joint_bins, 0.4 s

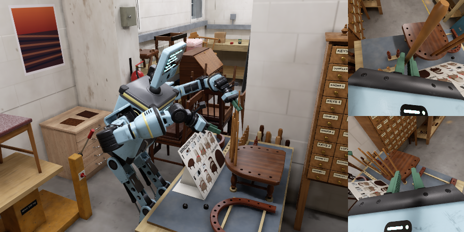R joints 149 69 -99 105 -71 47 -1, 578 -280 1206, 67 55 -50, 63 -77 -1, 30. L joints 125 63 -79 116 -104 61 33, 574 241 1116, 69 -33 -65, -43 -90 0, 9. Torso joints 406. Base. Camera 890 -1379 1755, -40 83 -39, 91 42 -2

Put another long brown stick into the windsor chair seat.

128 128 128 128 128 128 128 69 133 73 120 107 104 137 165 1 128 128 128 128
